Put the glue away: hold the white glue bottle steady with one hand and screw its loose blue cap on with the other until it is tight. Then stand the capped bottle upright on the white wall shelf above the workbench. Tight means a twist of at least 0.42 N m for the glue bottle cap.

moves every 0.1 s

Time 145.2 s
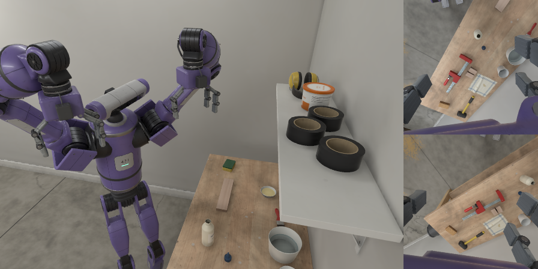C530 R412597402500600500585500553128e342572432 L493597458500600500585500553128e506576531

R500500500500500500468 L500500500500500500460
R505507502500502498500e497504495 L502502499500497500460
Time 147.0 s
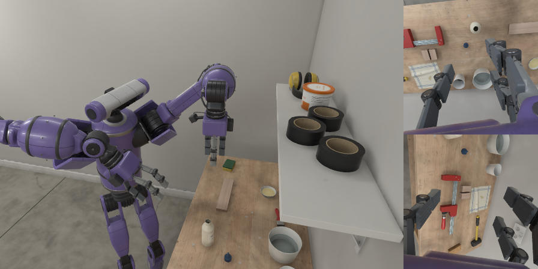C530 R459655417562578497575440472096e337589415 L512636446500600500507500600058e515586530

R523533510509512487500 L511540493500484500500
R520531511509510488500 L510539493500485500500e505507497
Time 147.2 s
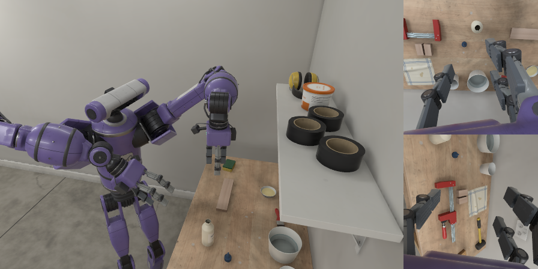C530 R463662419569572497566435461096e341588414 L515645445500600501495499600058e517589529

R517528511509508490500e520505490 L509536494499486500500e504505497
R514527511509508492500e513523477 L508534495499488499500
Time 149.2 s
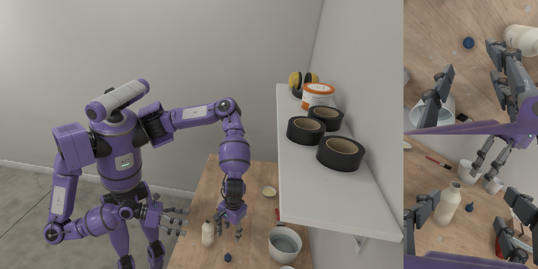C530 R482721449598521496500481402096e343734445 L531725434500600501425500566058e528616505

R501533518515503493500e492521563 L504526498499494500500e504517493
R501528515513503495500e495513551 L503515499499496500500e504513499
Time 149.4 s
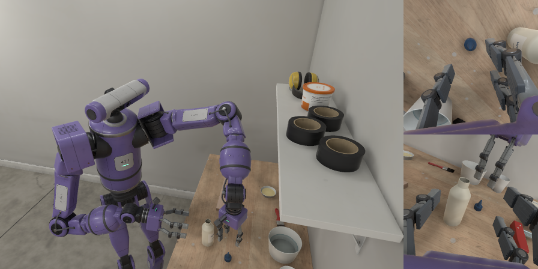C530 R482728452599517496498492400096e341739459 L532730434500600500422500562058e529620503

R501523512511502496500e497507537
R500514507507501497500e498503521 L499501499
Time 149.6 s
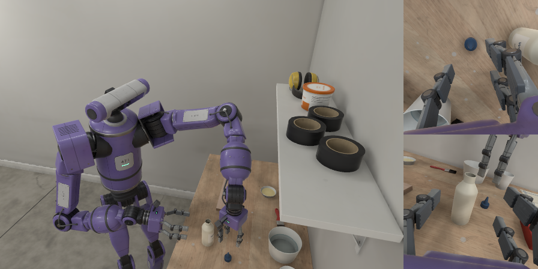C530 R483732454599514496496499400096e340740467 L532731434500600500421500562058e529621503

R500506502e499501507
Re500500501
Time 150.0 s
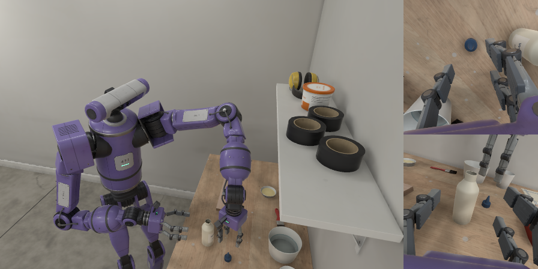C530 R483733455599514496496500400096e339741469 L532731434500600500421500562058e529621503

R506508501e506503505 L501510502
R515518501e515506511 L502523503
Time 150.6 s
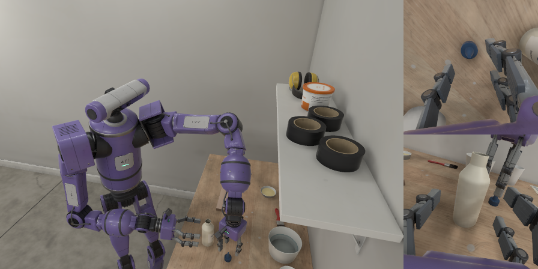C530 R497745455599513496496500400096e351744475 L532749435500600500421500562058e530630498

R524508499 L499523500
R520505499 L500518500
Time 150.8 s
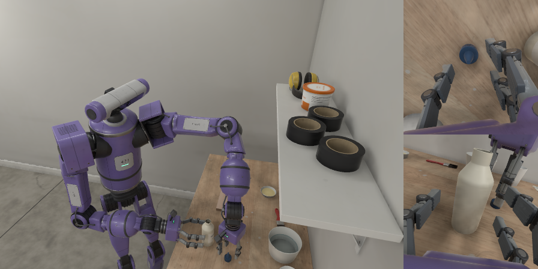C530 R502747455599513496496500400096e357744474 L532754435500600500421500562058e530634496

R517502499 L501514500
R514502500 L500512500
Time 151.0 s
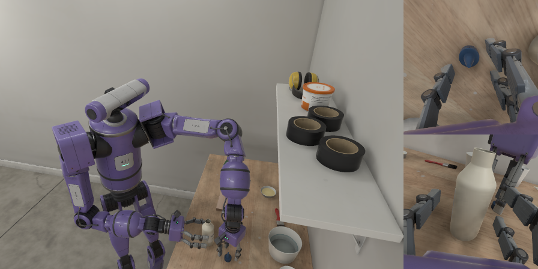C530 R505747455599513496496500400096e361744474 L532757435500600500421500562058e530636496

R509501500 L500507500
L500502499
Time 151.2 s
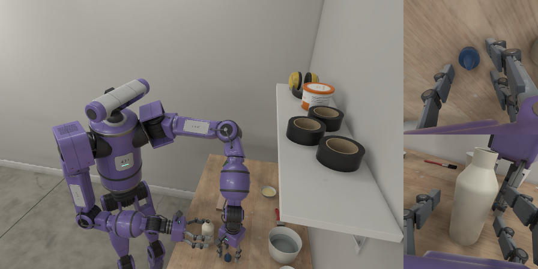C530 R507748455599514496496500400096e363744474 L532758435500600500421500562058e530637495

hold
hold
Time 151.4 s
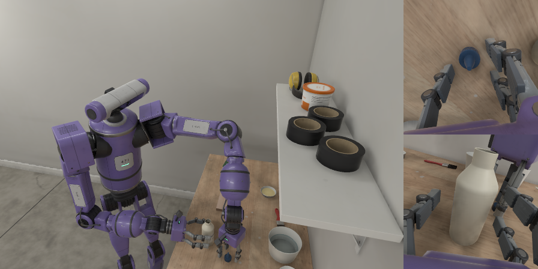C530 R507748455599514496496500400096e363744474 L532758435500600500421500562058e530637495

R500500500500500500460 L499501501500500500462
R500500500500500500460 L498501501
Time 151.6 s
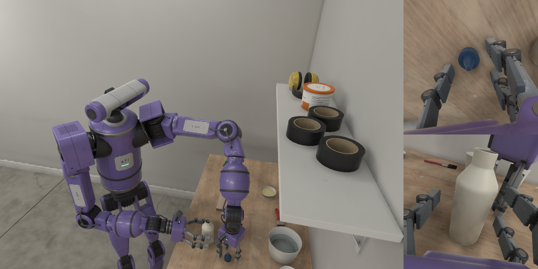C530 R507748455599514496496500400096e363744474 L532759435500600500421500562058e530637495

R500500500500500500460
hold
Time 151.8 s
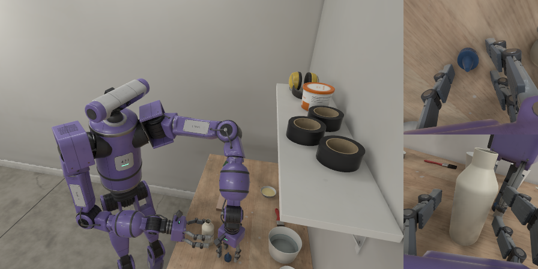C530 R507748455599514496496500400086e363744474 L532759435500600500421500562056e530637495

R500500500500500500460
R500500500500500500467
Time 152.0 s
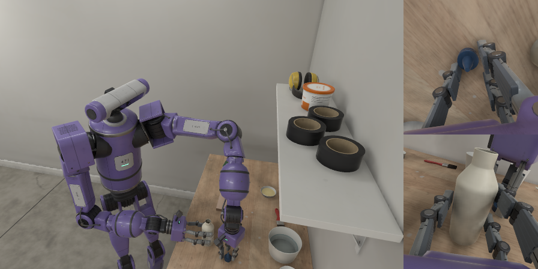C530 R507748455599514496496500400053e363744474 L532759435500600500421500562030e530637495

hold
hold
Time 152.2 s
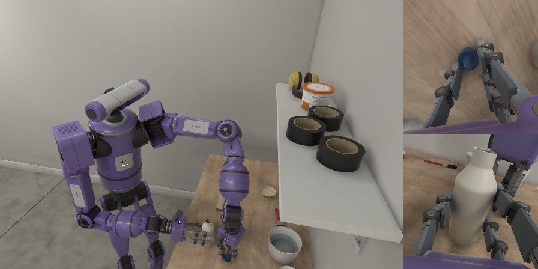C530 R507748455599514496496500400053e363744474 L532759435500600500421500562029e530637495

hold
L500492500500495500500
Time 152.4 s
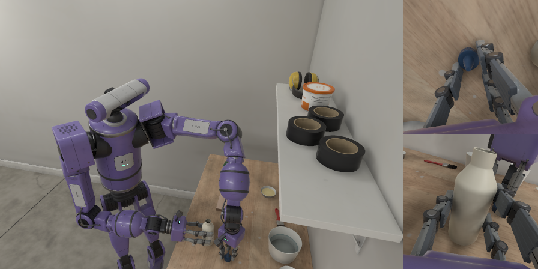C530 R507748455599514496496500400053e363744474 L532758435500600500421500561029e530637495

L499483500500490500500
L498475500500486500500e502487510
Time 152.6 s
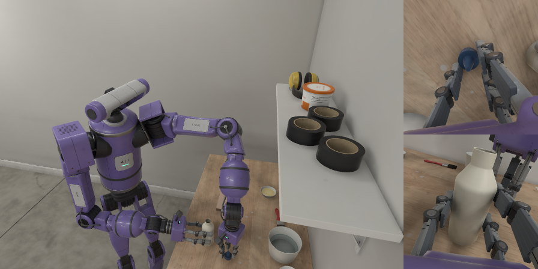C530 R507748455599514496496500400053e363744474 L532754435500600500416500554029e530634496

L498473501500483500500e503487513
L498471500500482500500
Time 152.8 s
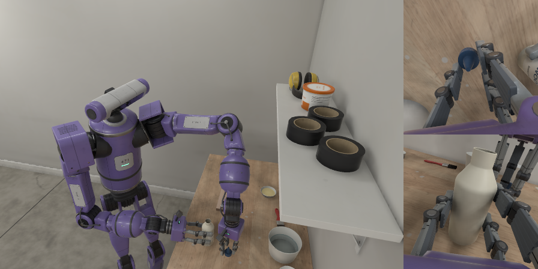C530 R507748455599514496496500400053e363744474 L531747435501600499409501541029e530631499

L498471501501482500500
L498470500500482500500
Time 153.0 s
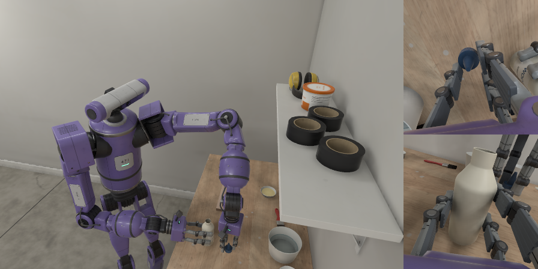C530 R507748455599514496496500400053e363744474 L531741435501600500404501528029e530627501

L498471500500482501500
L498471501500483501500
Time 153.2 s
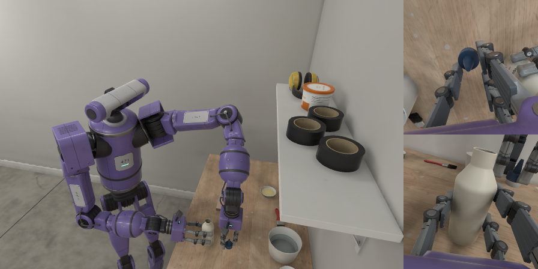C530 R507748455599514496496500400053e363744474 L530734436500600500401500515029e530624503

L498471501501483500500
L497472501501482500500
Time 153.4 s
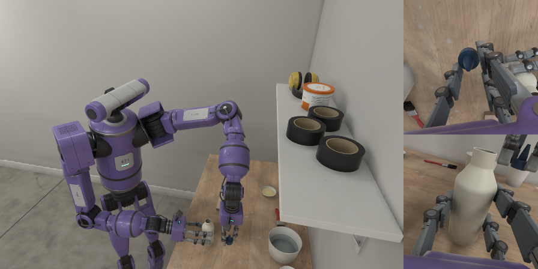C530 R507748455599514496496500400053e363744474 L530728436500600500400500502029e530620505

L496475502500482500500
L494478504500482500500e501493512
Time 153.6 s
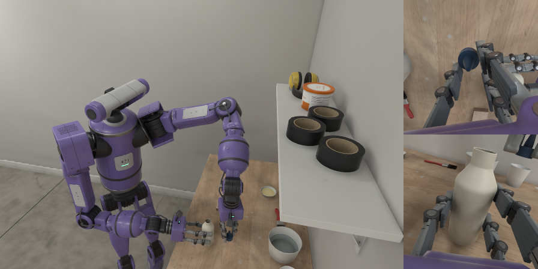C530 R507748455599514496496500400053e363744474 L529722436500600500401500488029e529617507

L492480506500482500500
L490484508500482500500
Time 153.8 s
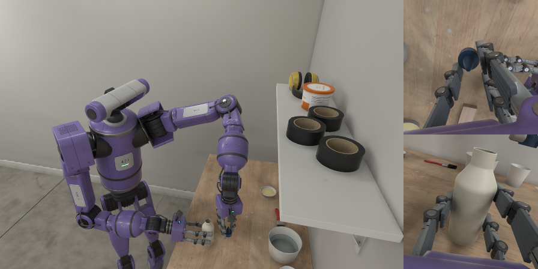C530 R507748455599514496496500400053e363744474 L527718438500600499403500474029e529615511

L488487509500482500500
L485491510501482501500
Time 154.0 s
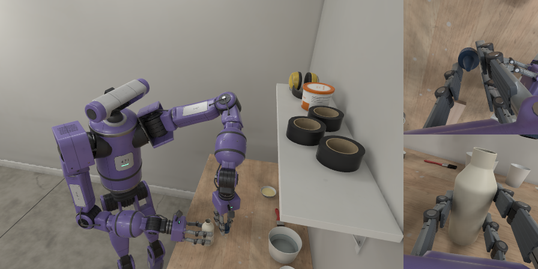C530 R507748455599514496496500400053e363744474 L524716440500600500408500461029e529613513

L484493511501482501500
L482496514500482500500
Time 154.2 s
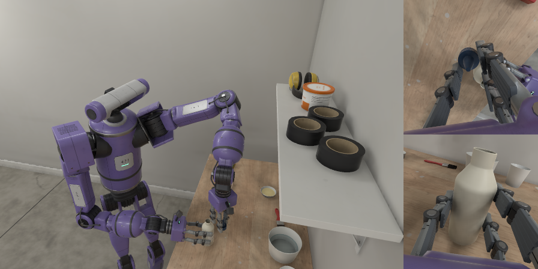C530 R507748455599514496496500400053e363744474 L520714442500600500414500448029e529611515

L480499516500483500500e502499513
L478502517500483501500e503502512
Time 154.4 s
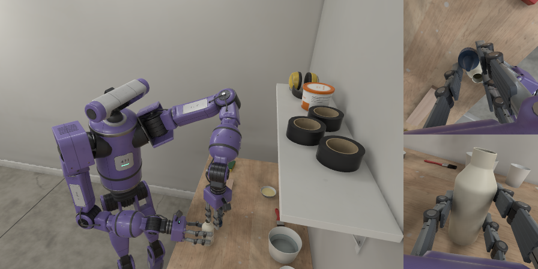C530 R507748455599514496496500400053e363744474 L515714446500600500422500438029e529611517

L478504518500482501500
L477505518501482500500
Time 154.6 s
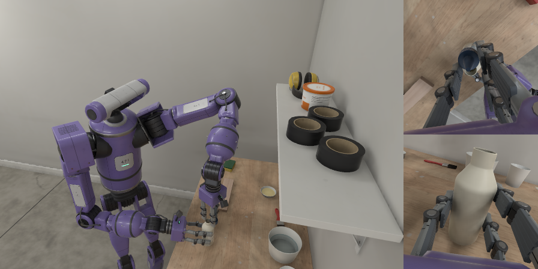C530 R507748455599514496496500400053e363744474 L510715450500600500431500427029e529611520

L477503518501482500500e501502506
L477504517500483500500e504506510
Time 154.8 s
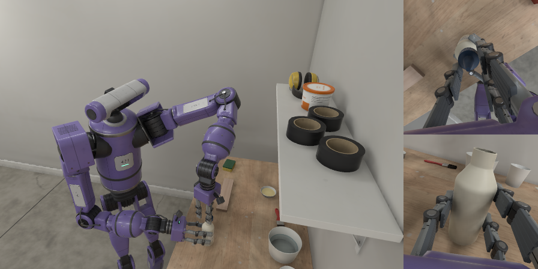C530 R507748455599514496496500400053e363744474 L505716454500600500442500419029e529611521

L480504516500484501500
L484504513500487501500
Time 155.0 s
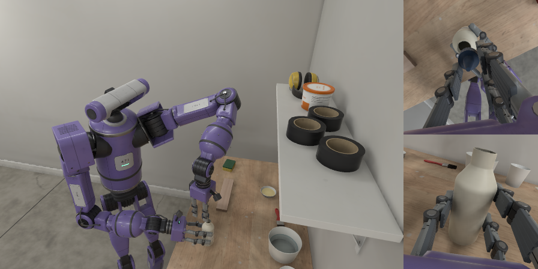C530 R507748455599514496496500400053e363744474 L501717457500600500451500413029e530612523

L488503510500490500500
L493501505
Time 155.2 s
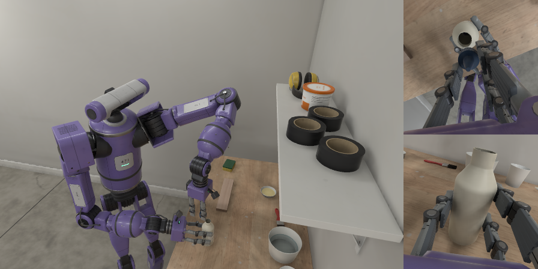C530 R507748455599514496496500400053e363744474 L498718459500600500457500410029e530612524

hold
L500500500501500501500
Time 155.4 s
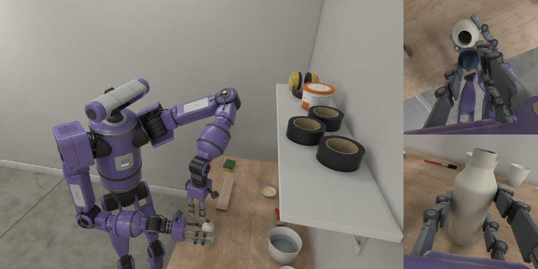C530 R507748455599514496496500400053e363744474 L498717459500600500457500410029e530612524

hold
L500501500500500500500
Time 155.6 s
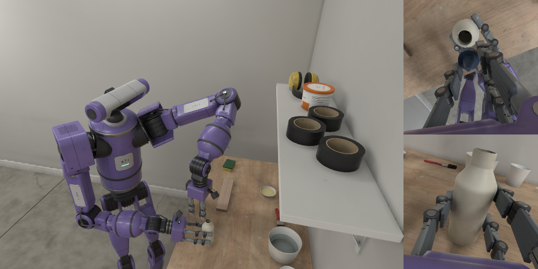C530 R507748455599514496496500400053e363744474 L498718459500600500457500410029e530612523

L500500500
L501500500
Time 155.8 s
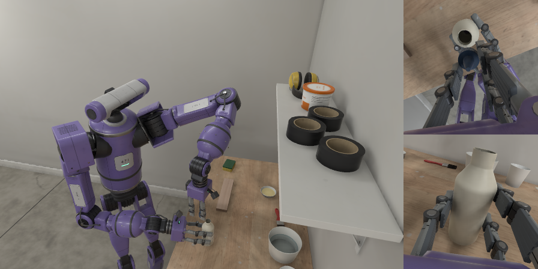C530 R507748455599514496496500400053e363744474 L498718459500600500457500410029e530612523

L506501498
L511504495
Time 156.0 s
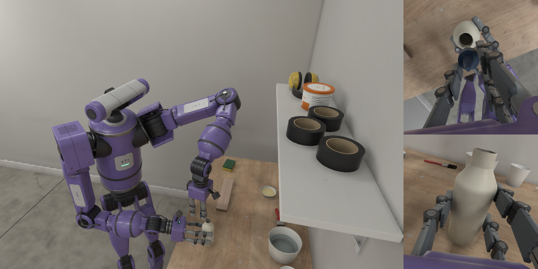C530 R507748455599514496496500400053e363744474 L500718458500600500457500410029e530612524

L514507494
L514509494500499500500
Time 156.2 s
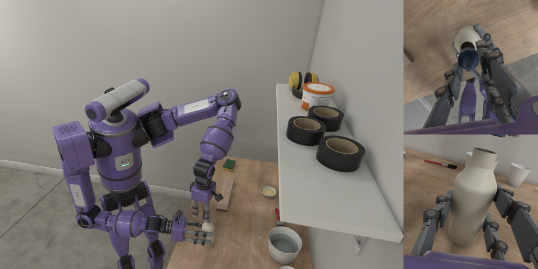C530 R507748455599514496496500400053e363744474 L503720457499600500457500410029e531613523

L508509496500494499500
L502508497499488499500
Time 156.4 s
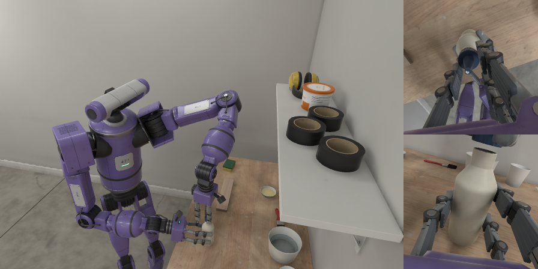C530 R507748455599514496496500400053e363744474 L504722456500600500463500407029e531614522

L499506498499486500500
L499505499500485500500e499499495
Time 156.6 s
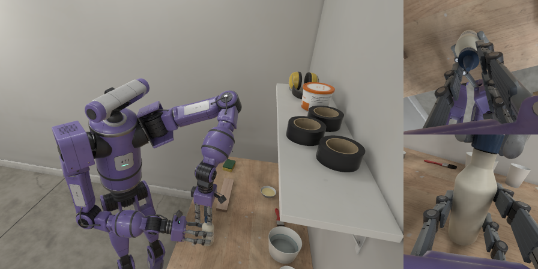C530 R507748455599514496496500400053e363744474 L504723456500600500474500404029e531615521

L500503499500485500500e498498494
L500501498500486500500
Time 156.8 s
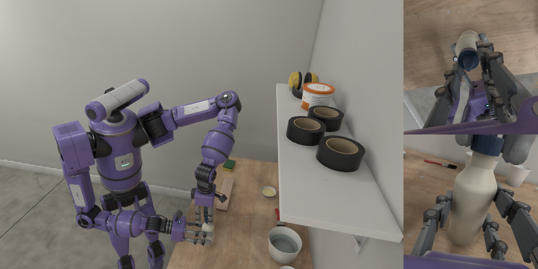C530 R507748455599514496496500400053e363744474 L504724456500600500485500401029e531614520

L499501499500486500500
L499499498500486500500
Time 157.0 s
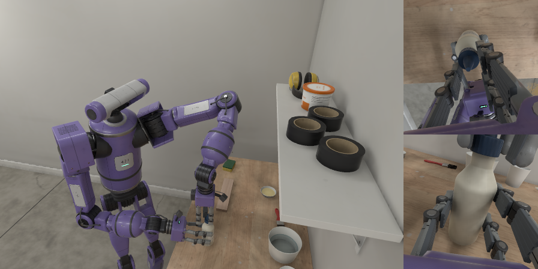C530 R507748455599514496496500400053e363744474 L504724455500600500496500400029e531614520

L499500498500486500500
L499500497500485500500
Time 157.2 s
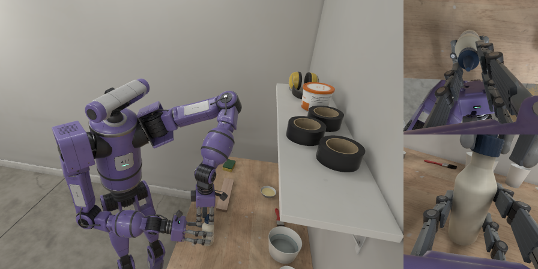C530 R507748455599513496496500400053e363744474 L504724455500600500507500400029e530614519

L500500497500485500500
L501500497500486500500
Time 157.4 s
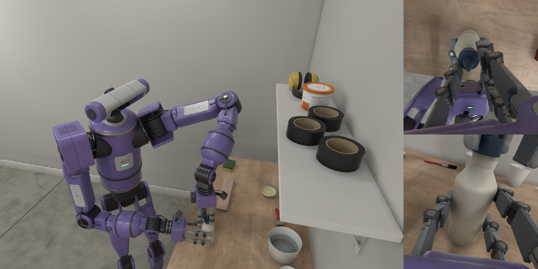C530 R507748455599514496496500400053e363744474 L504724454500600500518500402029e530614518

L502500498500486500500
L502500499500486500500e499497499
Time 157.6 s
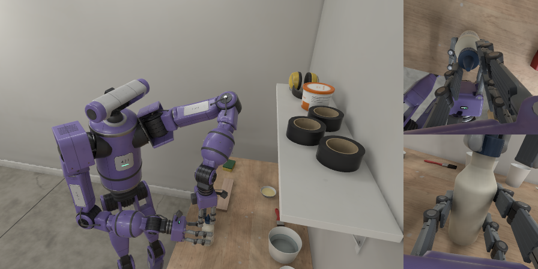C530 R507748455599514496496500400053e363744474 L505724454500600500529500404029e530614518

L501500499500486500500
L501500499500486500500
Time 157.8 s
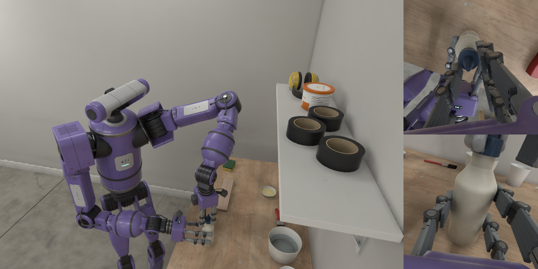C530 R507748455599514496496500400053e363744474 L505724454500600500539500408029e530614518

L501500499500485500500
L500500499500485500500
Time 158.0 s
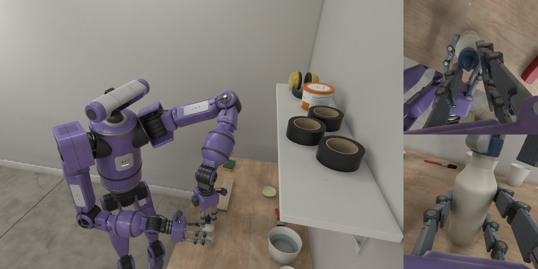C530 R507748455599514496496500400053e363744474 L505724453500600500550500413029e530614518

L500501499500486500500
L500503498500487500500
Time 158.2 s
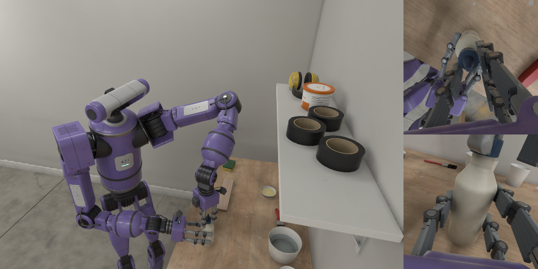C530 R507748455599514496496500400053e363744474 L505724453500600500558500419029e530614517

L501502499500492500500
hold
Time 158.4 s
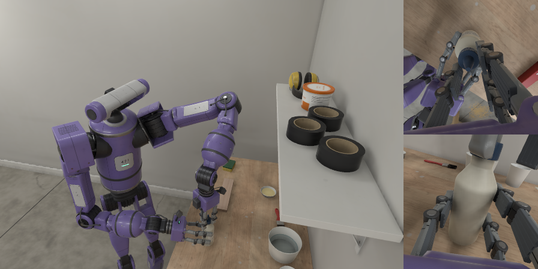C530 R507748455599514496496500400053e363744474 L505724453500600500562500422029e530614517

L500500500
hold
